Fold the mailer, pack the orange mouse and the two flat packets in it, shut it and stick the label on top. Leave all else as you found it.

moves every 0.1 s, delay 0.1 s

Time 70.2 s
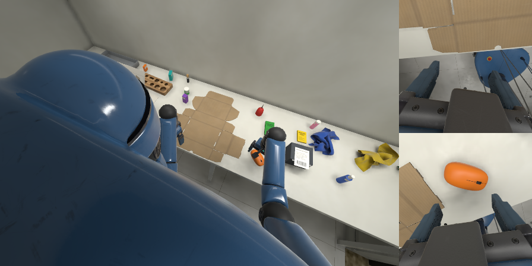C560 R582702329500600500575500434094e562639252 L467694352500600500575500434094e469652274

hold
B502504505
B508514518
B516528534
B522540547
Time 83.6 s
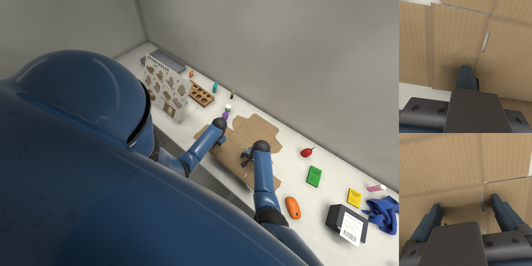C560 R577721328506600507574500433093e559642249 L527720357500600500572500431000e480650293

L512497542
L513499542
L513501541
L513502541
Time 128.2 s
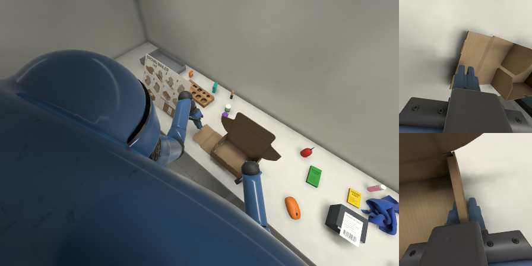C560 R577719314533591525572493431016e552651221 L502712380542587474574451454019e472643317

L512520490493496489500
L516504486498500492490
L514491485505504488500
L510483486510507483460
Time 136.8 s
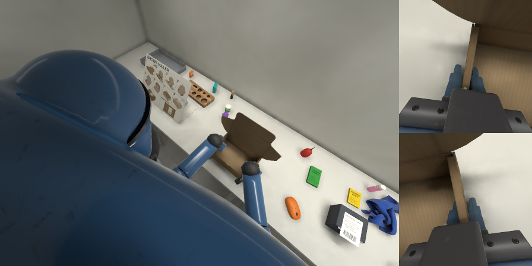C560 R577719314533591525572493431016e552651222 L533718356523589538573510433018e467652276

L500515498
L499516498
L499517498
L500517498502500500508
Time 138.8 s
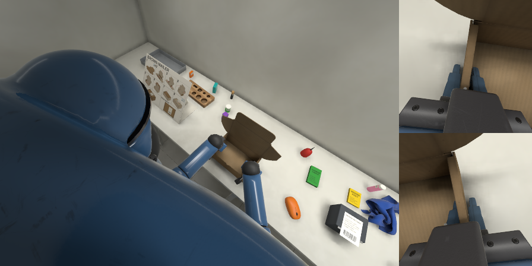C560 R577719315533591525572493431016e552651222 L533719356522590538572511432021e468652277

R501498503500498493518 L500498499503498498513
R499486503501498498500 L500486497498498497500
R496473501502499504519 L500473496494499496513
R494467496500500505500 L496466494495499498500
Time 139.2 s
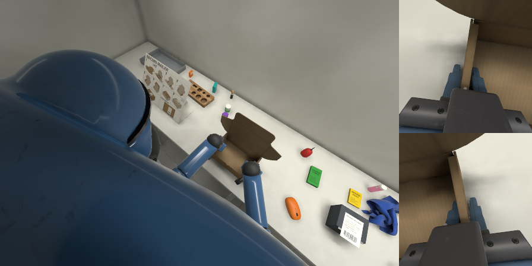C560 R576716314532591527574494432025e551651218 L532716353523591535573507432026e466652273

R493466492498500503500 L494466492496499500500
R493466492498500503500 L493467492496500501500
R495469491498500504500 L494468493495500502519
R502476478498500503500 L495470491496499502500
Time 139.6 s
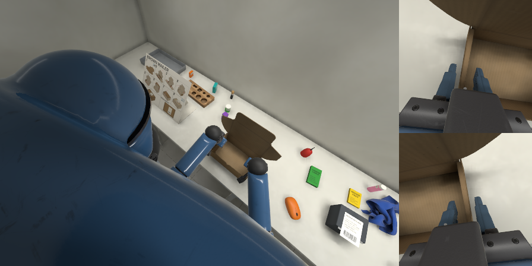C560 R573701312525593526574499432035e551651217 L531701351524593528574501432035e465652273

R509484463498499502500 L495472489497499502523
R512487455 L494473486497500503500
R512487453499500501500 L494473485497500503522
R511487454498500501500 L495473485497499503500
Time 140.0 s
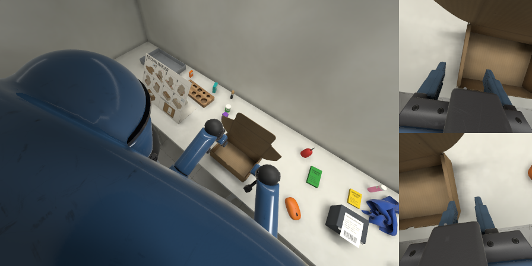C560 R577692295521595524574500433035e549652201 L527686345520595522574500433079e465652273

R511487455498500501500 L495475487497499502500
R512487456498500501500 L497485493
R512487456498500501500 L499496498499500501500
R512487455498500501500
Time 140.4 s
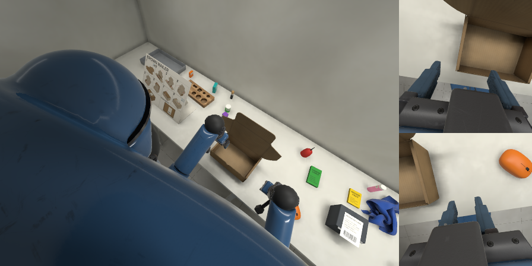C560 R582685275519596522575500433035e543650188 L526678340518596520575500434090e466652274

R512487455499500501500
R512487455499499501500
R510488458498499501500
R506493475
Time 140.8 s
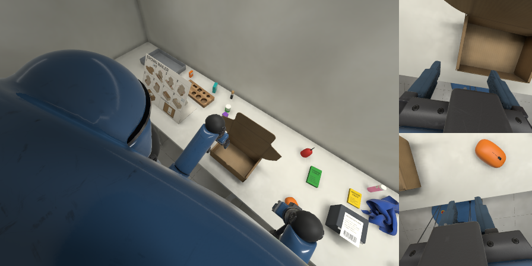C560 R587679255517596521575501434035e530646182 L526678340517597519575500434090e466652275

hold
R501501500
hold
hold
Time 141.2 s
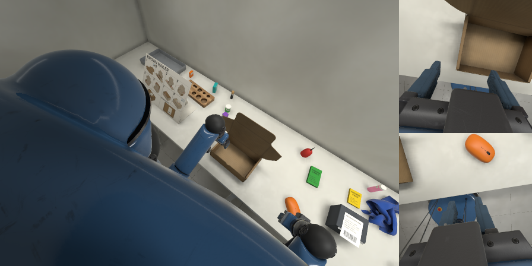C560 R588678251517597520575500434035e528645181 L526678340517597519575500434090e466652274

hold
R500500499
R500499498 L499499498
hold
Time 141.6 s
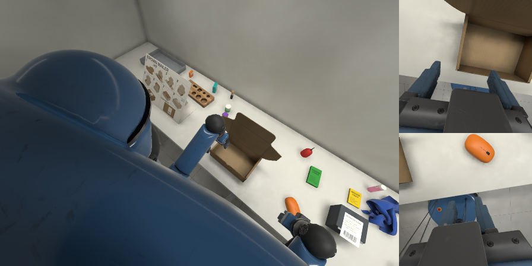C560 R588678250517597520575500434035e528645182 L526678340517597519575500434090e466652274

hold
hold
B500498501
B500489503
R500500499 B500477505
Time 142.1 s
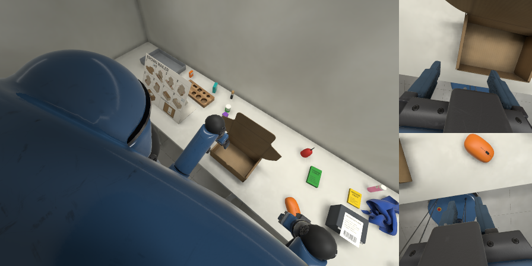C560 R588678250517597520575500434035e528645181 L526678340517597519575500434090e466652274

L503499498 B500465508
B501457509
B501452510
B500452511
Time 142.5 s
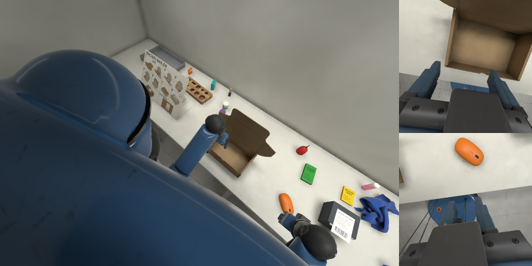C560 R588678250517597519575500434035e531645179 L526678340517597519575500434090e468652272

B500455511
B501460510
B501468508
B500478505
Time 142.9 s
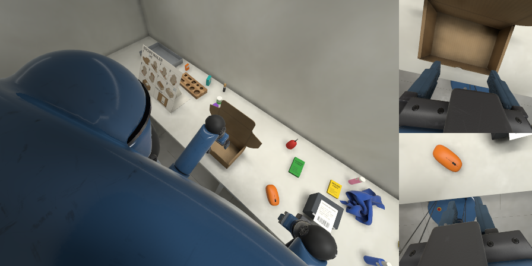C560 R588678250517597520575500434035e529645181 L526677340517597519575500434090e466652274

B500490502
B501494501
B504486503
B508472506
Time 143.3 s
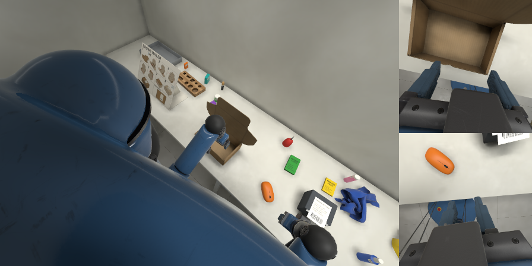C560 R588678250517597520575500434035e529645181 L526677340517597519575500434090e467652274

B512459508
B514449509
B516443510
B516441511
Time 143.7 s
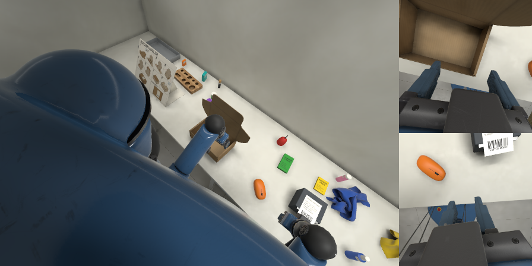C561 R589677250517597519575500434035e529645180 L526678339517597519575499434090e467652273

B516444511
B514451510
B512460508
B509470506
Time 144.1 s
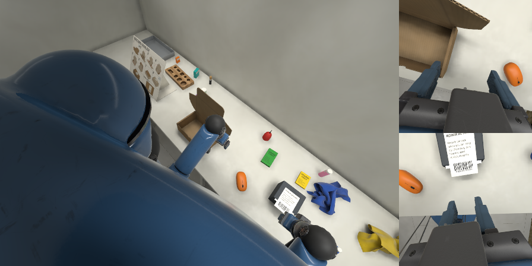C560 R588678250517597520575500434035e529645181 L525677340517597519575500434090e467652274

B505482504
hold
hold
hold
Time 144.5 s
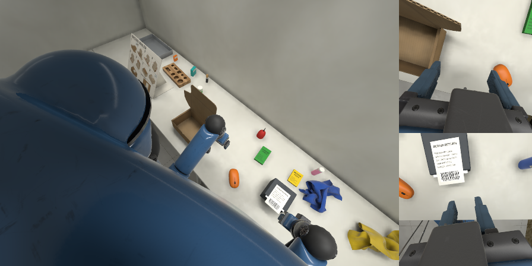C560 R587678250516597520575501434035e526645182 L525677340516597519575501434090e464652275

hold
hold
hold
hold
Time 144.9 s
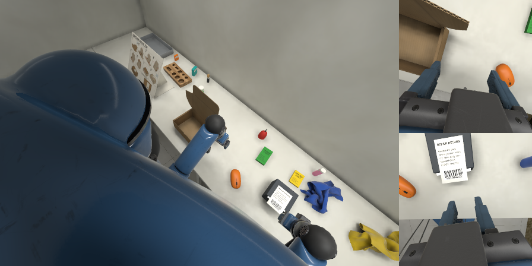C560 R589677250517597519575500434035e529645181 L526678339517597519575500434090e467652274

hold
hold
hold
L520506496501500499500
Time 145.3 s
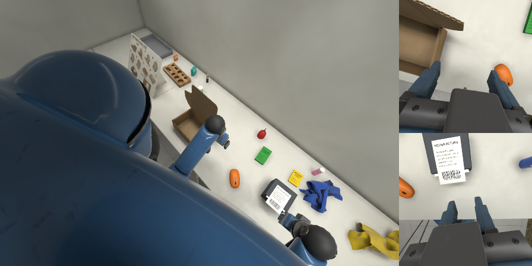C560 R588678250517597520575500434035e528645181 L526678340517597519575500434090e466652274

L543513492502500498500
L550515490503500498500
L550514490503500498500
L549514490502500497500
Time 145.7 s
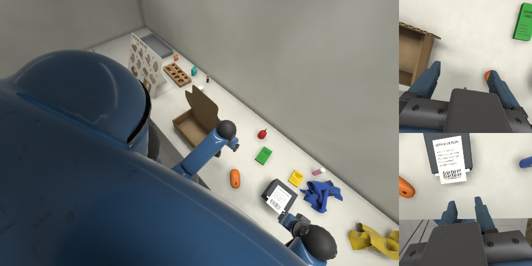C560 R588678250517597520575500434035e528645181 L543683336519596523575501434090e471652279

L548514491502499497500
L548514491503499497500
L549514490503500497500
L549515490502500497500
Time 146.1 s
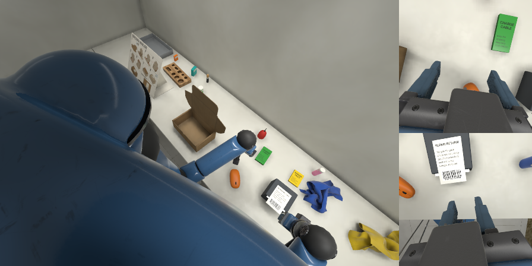C560 R588678250517597520575500434035e528645181 L565689332522594527576501435090e483651284

L549515491502500497500
L548516491503500497500
L545515491502500497500
L527509494501500498500
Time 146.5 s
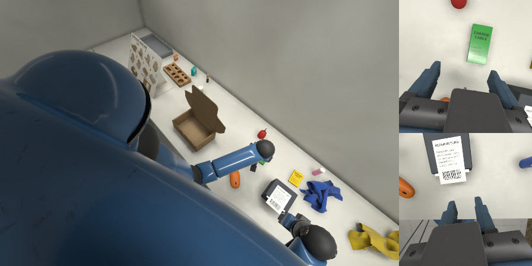C560 R588678250517597520575500434035e528645181 L583696329525592530576501435090e493648286

L508502498
hold
hold
L508511510500500500497
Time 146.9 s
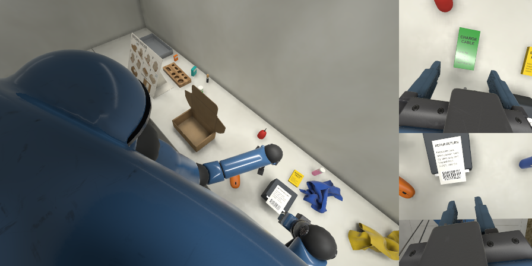C560 R588678250517597520575500434035e528645181 L590698327527591531576500435090e498647287

L517522520
L520526524
L518527522500499500500
L513530516
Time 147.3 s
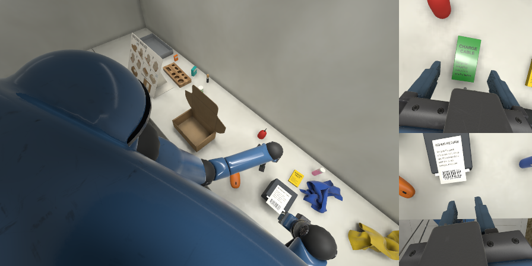C560 R588678250517597520575500434035e528645181 L597707335526591531576500435087e508642292

L507532510500500499497
L502524504
L500513500500500500497
L500506500
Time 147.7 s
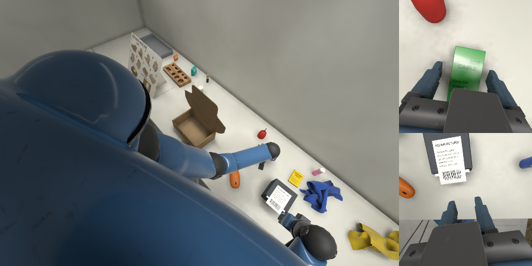C560 R588678250517597520575500434035e528645181 L600719339526591531576500436084e514639294

L500502500500500500497
hold
L500499500500500500497
hold
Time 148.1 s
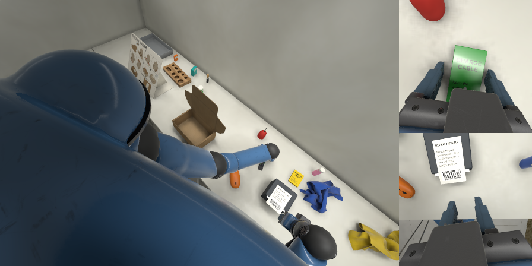C560 R588678250517597520575500434035e528645181 L600720339526591531576500436078e514638295

L500500499500500500497
hold
L500500500500500500497
hold
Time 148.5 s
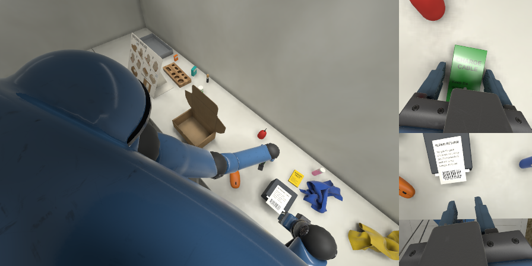C560 R588678250517597520575500434035e528645181 L600720339526591531576500436069e515638295

L499499500500500500497
hold
L500500500500500500497
hold
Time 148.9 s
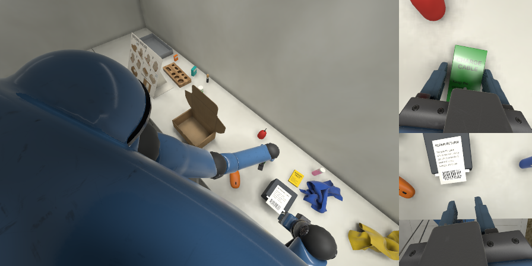C560 R588678250517597520575500434035e528645181 L600720339526591531576500436066e514638295

L500500500500500500497
hold
L500500500500500500497
hold
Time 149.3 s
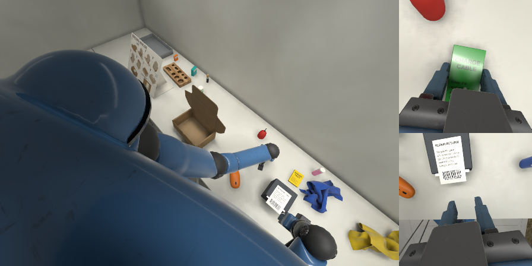C560 R588678250517597520575500434035e528645181 L600720339526591531576500436058e514638295

L500499500500500500497
hold
L500500500
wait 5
L501499500
hold
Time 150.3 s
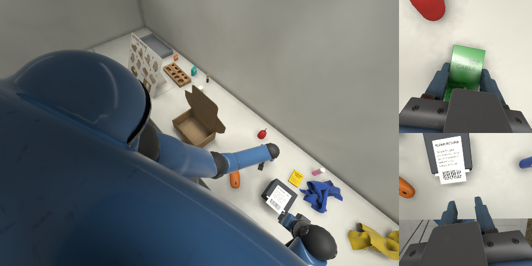C560 R588678250517597520575500434035e528645181 L600720339526592531576500436057e515638295

hold
hold
L500485500
L500470500
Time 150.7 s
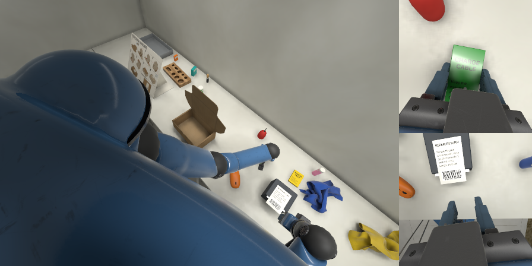C560 R588678250517597520575500434035e528645181 L600717339526591531576500436057e514638294

L499467500
L499470500
L500471500
L497473499
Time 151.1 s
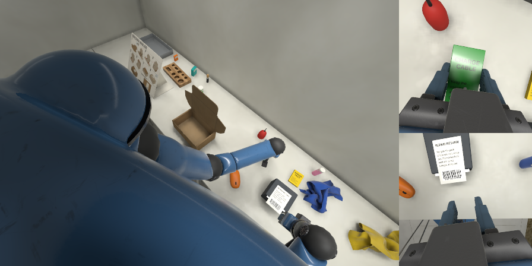C560 R588678250517597520575500434035e528645181 L600705339526591531576500435057e511640293

L479482497500501500500
L460492496
L450496495500502500500
L448495494
